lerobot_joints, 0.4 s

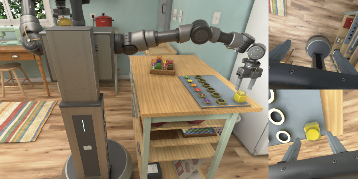R joints 40 112 -119 37 -34 66 -135, -99 -899 939, 0 0 -100, 4 -100 0, 66. L joints 145 16 -133 83 -77 54 142, 536 236 1181, 0 0 -100, 0 -100 0, 110. Torso joints 662. Base. Camera -893 -234 1390, 87 -5 -49, -6 -100 1
{"right_j1.pos": 40.3, "right_j2.pos": 112.2, "right_j3.pos": -119.1, "right_j4.pos": 37.4, "right_j5.pos": -34.0, "right_j6.pos": 66.1, "right_j7.pos": -134.5, "right_grip.pos": 60, "left_j1.pos": 145.1, "left_j2.pos": 15.5, "left_j3.pos": -133.3, "left_j4.pos": 82.5, "left_j5.pos": -77.2, "left_j6.pos": 54.5, "left_j7.pos": 142.2, "left_grip.pos": 100, "t1.pos": 662.3, "forward.pos": 0.0, "left.pos": 0.0, "turn_left.pos": 0.0}

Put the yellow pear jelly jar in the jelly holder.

{"right_j1.pos": 48.8, "right_j2.pos": 110.6, "right_j3.pos": -125.5, "right_j4.pos": 38.8, "right_j5.pos": -32.4, "right_j6.pos": 61.2, "right_j7.pos": -132.8, "right_grip.pos": 60, "left_j1.pos": 145.0, "left_j2.pos": 15.6, "left_j3.pos": -133.4, "left_j4.pos": 82.5, "left_j5.pos": -77.2, "left_j6.pos": 54.5, "left_j7.pos": 142.1, "left_grip.pos": 100, "t1.pos": 662.3, "forward.pos": 0.0, "left.pos": 0.0, "turn_left.pos": 0.0}
